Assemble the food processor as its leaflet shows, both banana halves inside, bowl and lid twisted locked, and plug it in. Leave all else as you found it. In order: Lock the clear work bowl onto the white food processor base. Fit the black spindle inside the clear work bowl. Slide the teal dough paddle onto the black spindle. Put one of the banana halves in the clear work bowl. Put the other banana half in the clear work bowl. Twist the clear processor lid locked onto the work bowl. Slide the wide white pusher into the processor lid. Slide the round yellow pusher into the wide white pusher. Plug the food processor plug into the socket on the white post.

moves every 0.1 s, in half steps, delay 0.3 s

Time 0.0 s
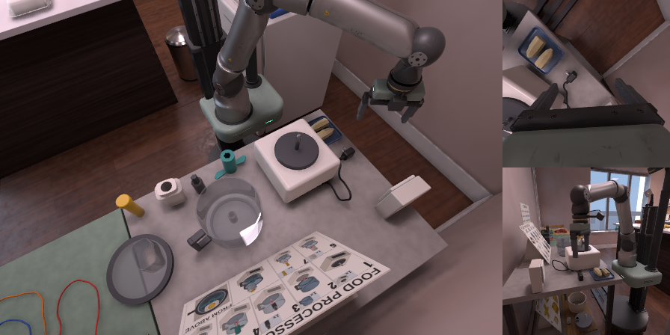C561 R585645364505600503599496483110e504574406

hold
R500494500
R500482500e500482500
R500466500e500464500
R500454500e500456500
R500450500e500458500
R500454500e500460500
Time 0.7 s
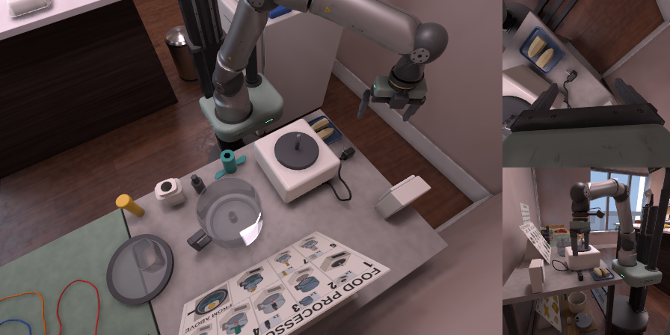C561 R585642364505600503599496483110e504573406

R500460500e500460500
R500462500e500460500
R500466500e500460500
R500480500e500468498
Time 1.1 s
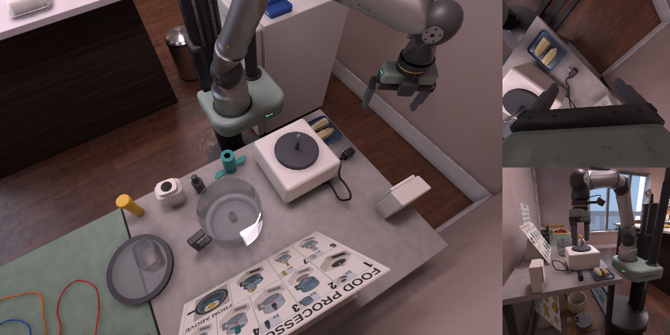C561 R585631364505600503599496483110e504563406

hold
hold
hold
hold
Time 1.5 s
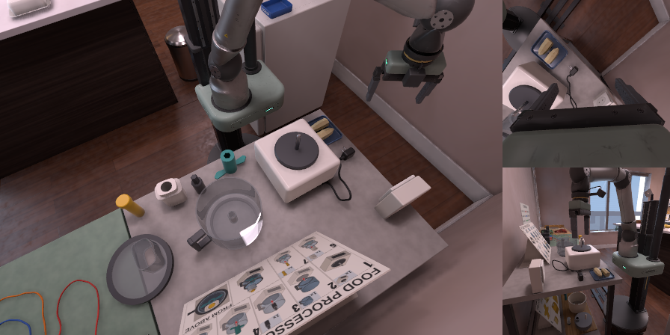C561 R585625365505600503599496483110e504555406

hold
R479502485498500500460
R455506470496500501460
R434508455493500503460
R423512449491500502464
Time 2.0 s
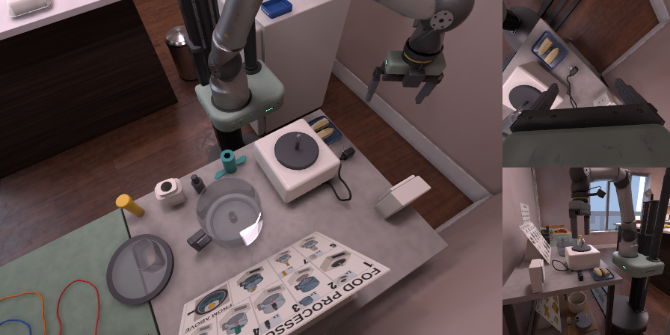C561 R585625365505600503599496483110e504555405

R416514443487500503500
R413514440485500505500
R413514440485500505500
R411514440485500503500
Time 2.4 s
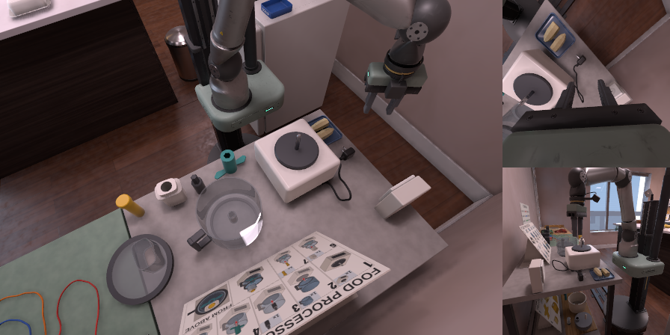C561 R572627355504600499599496483033e497552407

R413516440483500504500
R413516440483500504500
R414518443483500504500
R412518442483502504500
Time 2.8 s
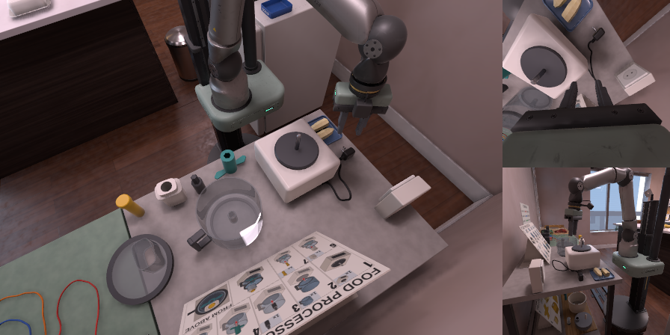C561 R552631342501599487599497484033e489549410

R413518440483500504500
R413518440483500504500
R412520442483500504500
R416522443485500505500
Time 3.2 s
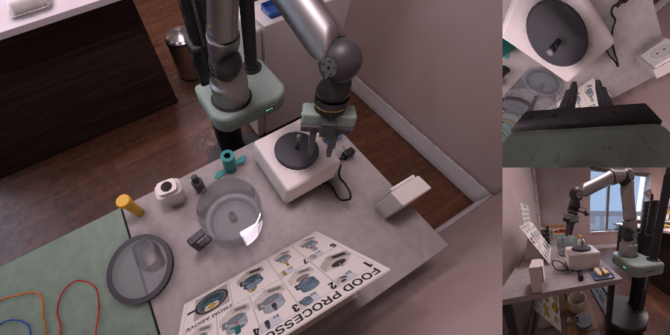C561 R532635329498597474599498484033e483547413

R423524447485500503500
R431524450487500503500
R442522457489502502500
R455522464493502503500
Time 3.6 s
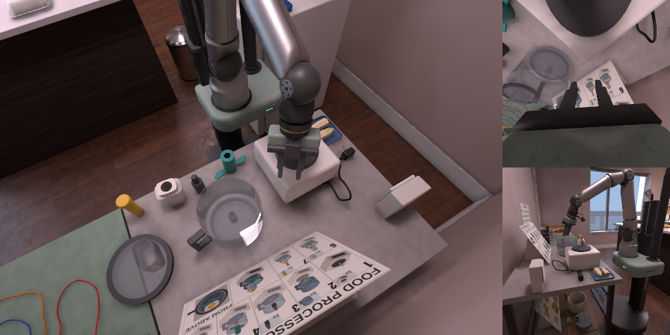C561 R513639316495592462599499484033e480547412

R469522475495500503500
R481518482496500501500
R492512490
hold
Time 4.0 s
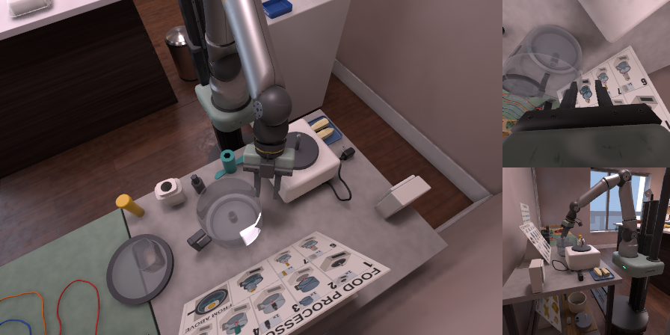C561 R500645306493589455599500484033e480548408

hold
hold
R500514492
R499528485
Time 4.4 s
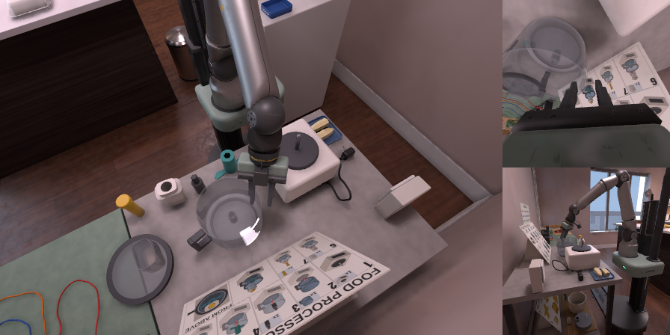C561 R497648304492588454599500484033e481549405

R498534481
R497532483
R497530485
R499522487498498500500
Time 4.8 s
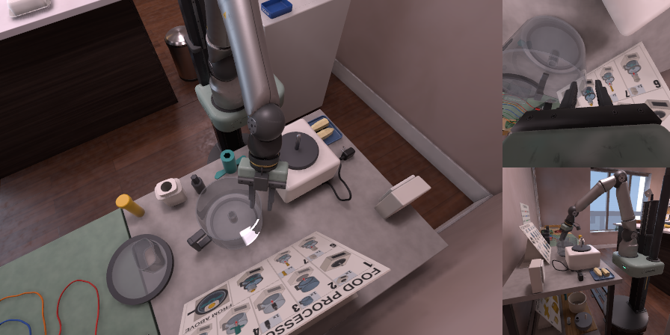C561 R497652302492588454599500484033e482550403

R499512494
hold
hold
R500500500500500500466
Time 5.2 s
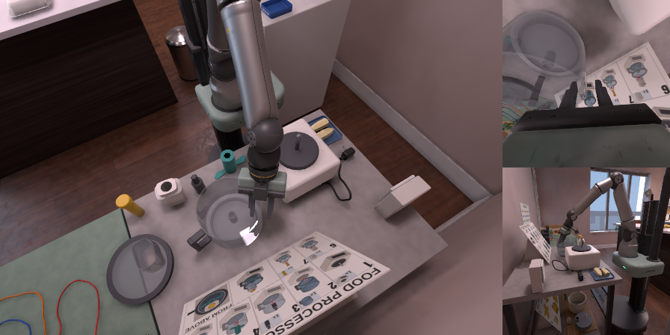C561 R497658299492588453599500484033e484552397

hold
hold
R500500500
hold
hold
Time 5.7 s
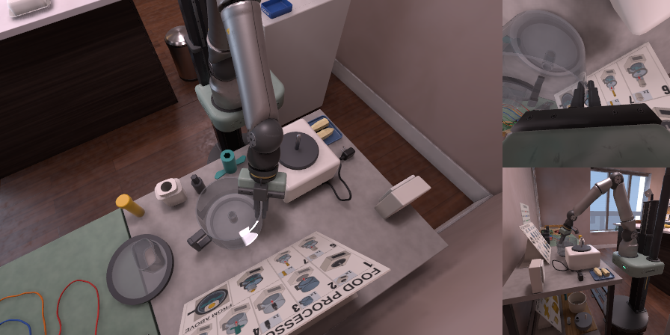C561 R496658299493588453599500484004e484552397

R502478500500498500500
R503454505500496500500
R507430516500490502500
R516420530500484502500
R523418544500480502500
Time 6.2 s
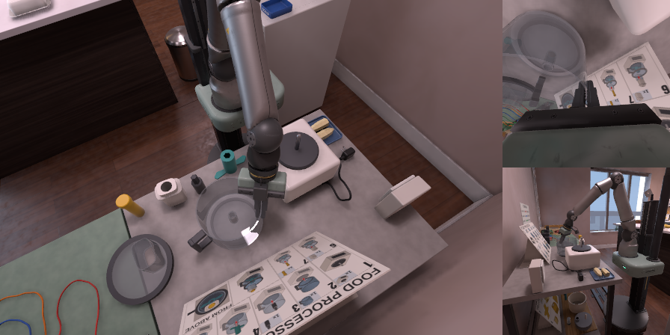C561 R497656299494588453599499485004e483551398

R528424551499478504500
R533430556499476504500
R534432560500476502500
R535434565500476502500
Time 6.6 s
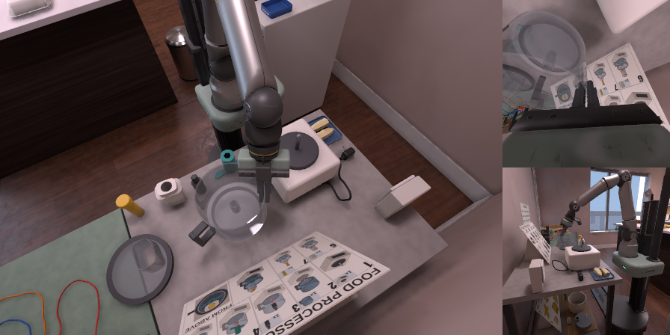C561 R500640305499588453600498496004e477547410

R537436565500476502500
R537438565500476502500
R535440565499476504500
R532444560499478504500
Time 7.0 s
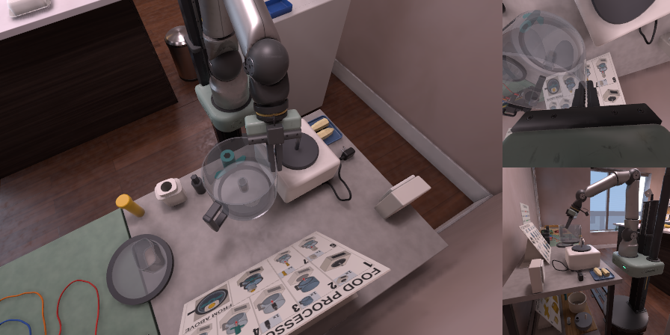C561 R507627317506588454599499511004e471545425

R529450553500482502500
R523456544498486502500
R521462535498490502500
R515470526500492502500
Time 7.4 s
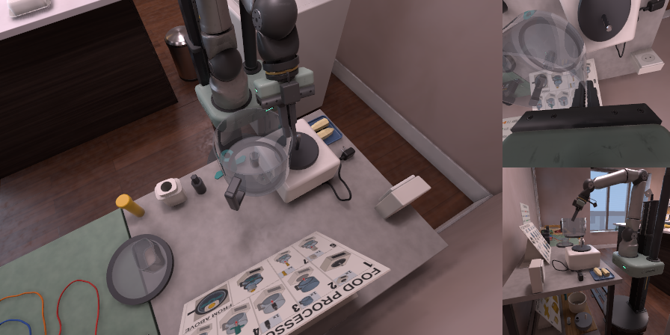C561 R516612333515589456595499531004e465545437

R510478519
R504486509497498503500
hold
hold
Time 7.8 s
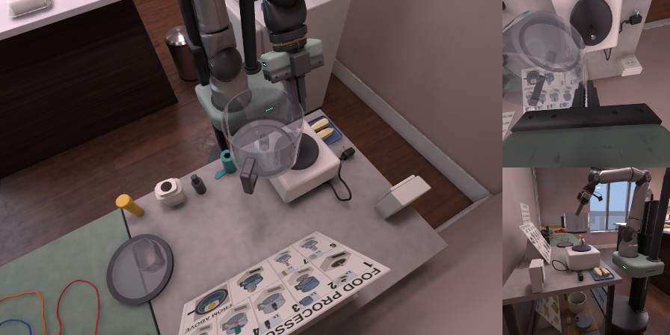C561 R521604341519589458592499539004e462546442

hold
R500498502497500503500 B500501500
B500509500
B500524500
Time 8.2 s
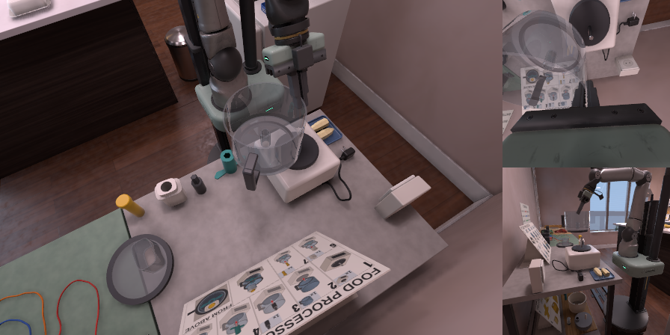C561 R521603342519589458592499540004e461546443

B500539500
B500547500
B499547500
B499540501
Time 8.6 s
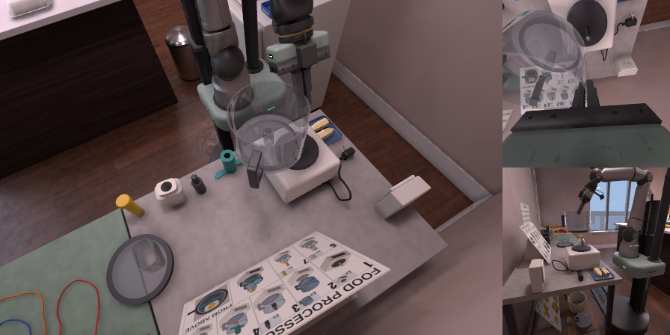C561 R525603344519589458592499540004e465546445

R496496499 B500526501
hold
hold
hold
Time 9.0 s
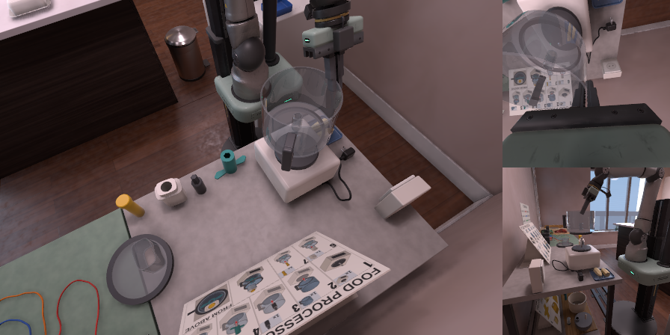C561 R543603355519589457592500540004e483546455

hold
hold
R500500500
R500514502497500503500
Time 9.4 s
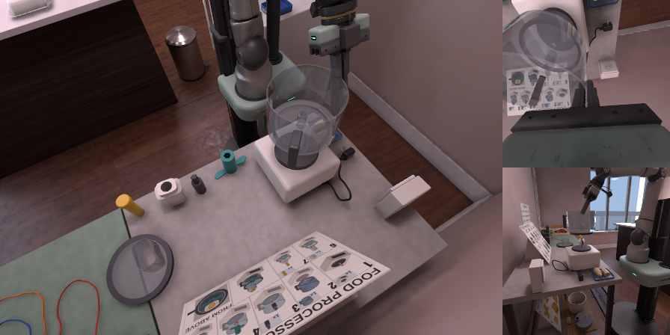C561 R545603355519589458592500540004e485546456

R500530502495502505500
R500536500495502505500
R500538500
R500540500
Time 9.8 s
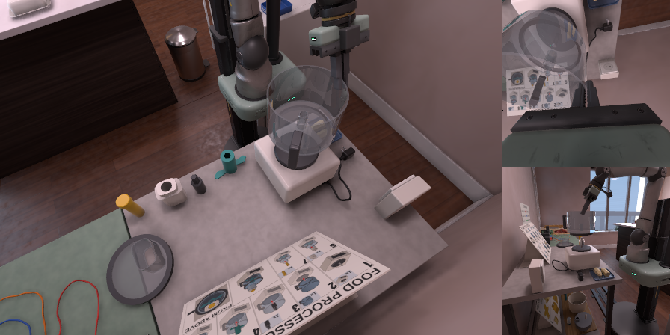C561 R545604355518588457592500540004e485546456

R498538502
R498538502
R498538502
R500538500
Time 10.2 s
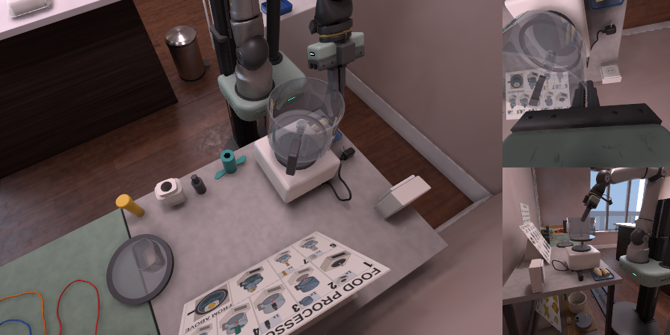C561 R545614355517588456592502539004e486546456

R498536500
R498532500
R498524502
R500510502
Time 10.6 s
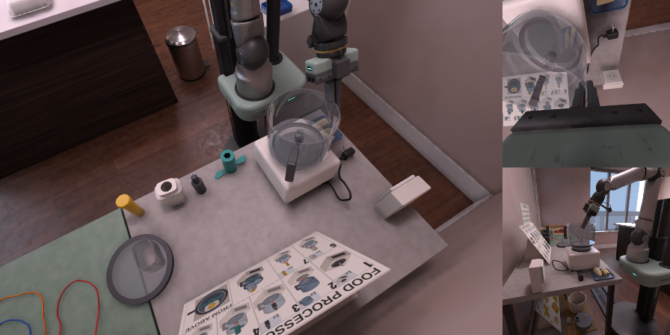C561 R545623355517588456592502539004e487546454

hold
hold
R501500494498510502500
R505500487498520502500
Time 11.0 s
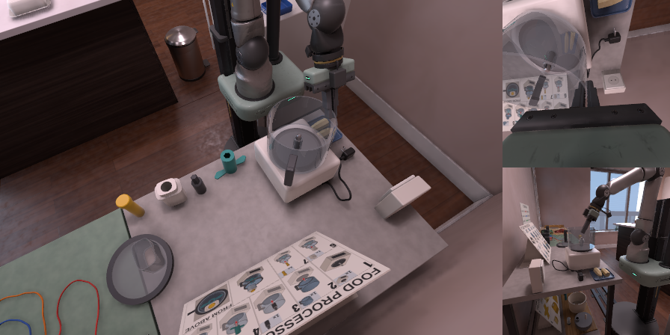C561 R545628355517588456592502539004e488545452

R505500478498528502500
R505500477498534502500
R503500474500536502500
R502500474500536502500
